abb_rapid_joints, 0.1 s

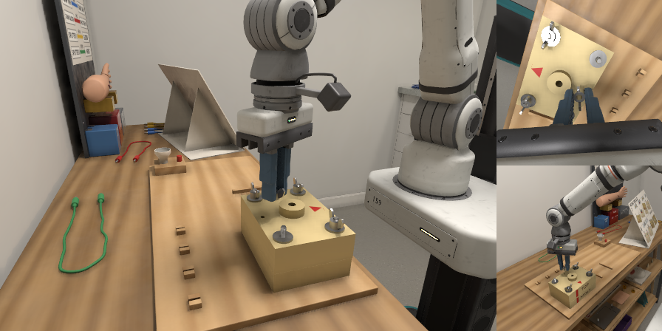R joints -16 18 109 0 53 77, 521 131 132, 0 -1 -100, 88 48 0, 16. Torso joints 467. Camera 692 520 328, -30 -89 -35, -95 32 0
MoveAbsJ [-16.0,18.0,108.7,-0.4,53.3,77.4], vmax, fine, tool0;
g_MoveTo 15.7;
Set_torso [467.5];

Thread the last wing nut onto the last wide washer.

MoveAbsJ [-20.2,21.0,104.9,0.0,54.5,84.1], vmax, fine, tool0;
g_MoveTo 8.1;
